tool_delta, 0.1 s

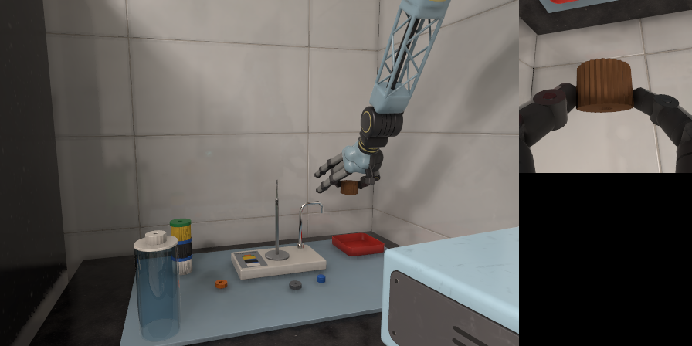R 290 182 1089, -9 70 71, -100 -9 -4, 48, tips 0 -38 175, 30 98 175, 0 34 177, -30 99 175. Camera 415, 0 13 99, 100 1 0

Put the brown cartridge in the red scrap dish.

R533471539505499505485t500519495i500500500m500471491r500500500
